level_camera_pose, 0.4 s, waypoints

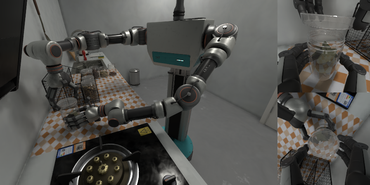R -363 307 533, 0 100 0, -66 0 -75, 81, tips 0 -49 145, 23 45 147, 0 49 147, -23 41 147. L -356 399 530, -99 16 -1, -1 0 100, 75, tips 0 48 145, 23 -45 146, 0 -45 146, -23 -45 146. Base. Camera 463, -2 46 89, 100 4 0
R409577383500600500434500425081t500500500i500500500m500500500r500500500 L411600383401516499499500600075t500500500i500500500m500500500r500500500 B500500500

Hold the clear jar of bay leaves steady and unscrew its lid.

R409577383500600500434500425066t500532495i500482498m500478498r500485498 L411600383401516499499499600061t500469494i500517499m500517499r500516499
